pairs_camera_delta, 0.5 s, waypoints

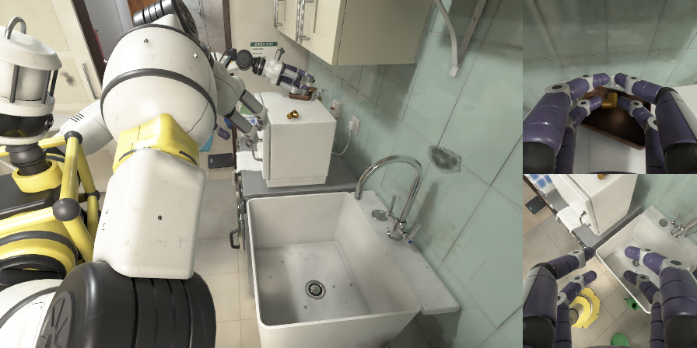R -59 -130 754, 33 39 86, 83 32 -46, 61, tips 29 -43 235, 29 44 235, -29 44 234, -29 -44 235. L 234 -452 1302, 94 30 13, -7 57 -82, 9, tips 29 21 231, 29 -14 229, -29 -28 234, -29 29 234. Camera 1059, 0 -82 -57

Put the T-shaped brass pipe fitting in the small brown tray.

R: position x=+0 y=+0 z=+0 grip=+1 thumb thumb_x=+0 thumb_y=+0 thumb_z=+0 index index_x=+0 index_y=+1 index_z=+0 middle middle_x=+0 middle_y=+0 middle_z=+0 ring ring_x=+0 ring_y=-1 ring_z=+0 | L: position x=-14 y=-8 z=-20 rotation rx=-0.9 ry=-3.8 rz=+0.6 grip=+48 thumb thumb_x=+0 thumb_y=+21 thumb_z=+4 index index_x=+0 index_y=-28 index_z=+5 middle middle_x=+0 middle_y=-15 middle_z=+1 ring ring_x=+0 ring_y=+14 ring_z=+0
